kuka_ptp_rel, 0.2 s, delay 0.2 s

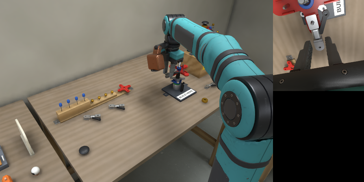R joints 32 -2 100 0 82 -121, 549 -308 980, 1 0 -100, -100 3 -1, 27. Camera 0 378 1499, 60 -54 -59, -66 -76 2

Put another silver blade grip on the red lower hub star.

PTP_REL {A1 -2.99, A2 -0.44, A3 0.17, A4 1.51, A5 0.94, A6 5.96}
GRIP(37.9)
